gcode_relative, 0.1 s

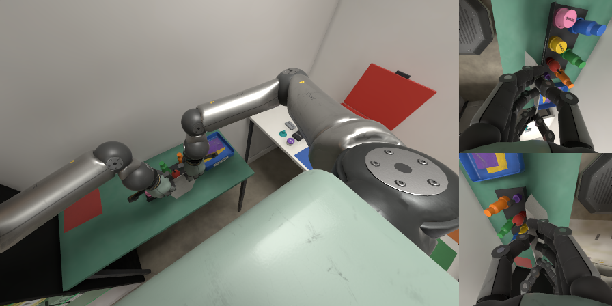R 480 -91 196, 27 14 -95, -96 5 -27, 0, tips 0 -9 145, 23 -5 144, 0 7 149, -23 -1 145. L 478 18 193, 26 -13 -96, 96 4 26, 0, tips 0 8 146, 23 5 145, 0 -8 149, -23 2 145. Base. Camera 116 -41 809, 48 -32 -82, -55 -83 0

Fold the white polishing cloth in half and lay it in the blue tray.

T1 G91 G1 X0.6 Y-1.9 Z1.7
T2 G91 G1 X0.7 Y-1.9 Z1.7
